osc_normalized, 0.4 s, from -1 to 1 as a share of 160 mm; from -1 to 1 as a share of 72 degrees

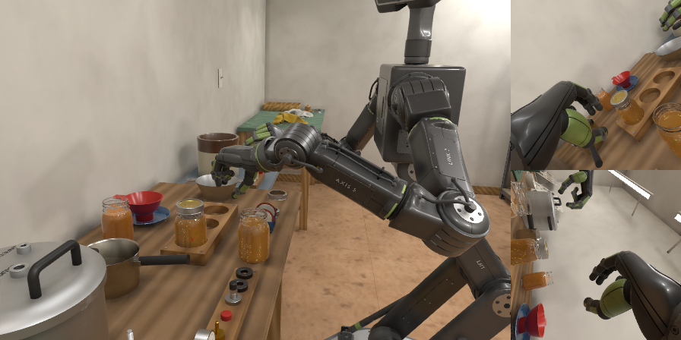R 467 37 232, 90 24 -35, 1 81 58, 30, tips 15 24 125, 24 69 125, 7 69 125, -10 40 66, -21 39 60. L 443 363 227, 41 -24 -88, -77 43 -47, 28, tips 15 -25 125, 24 -69 125, 6 -69 125, -10 -40 66, -22 -39 60. Base. Camera 231 1159 500, 18 -94 -27, -98 -19 1

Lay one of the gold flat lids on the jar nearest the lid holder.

[-0.011, 0.004, 0.002, -0.002, 0.016, 0.034, 0.37, 0.000, 0.000, 0.000, 0.000, 0.000, 0.000, 0.000, 0.000, 0.000, 0.000, 0.000, 0.000, 0.000, 0.000, 0.000, 0.000, 0.000, 0.000, 0.000, 0.000, 0.000, 0.41, 0.000, 0.000, 0.000, 0.000, 0.000, 0.000, 0.000, 0.000, 0.000, 0.000, 0.000, 0.000, 0.000, 0.000, 0.000, 0.000, 0.000, 0.000]
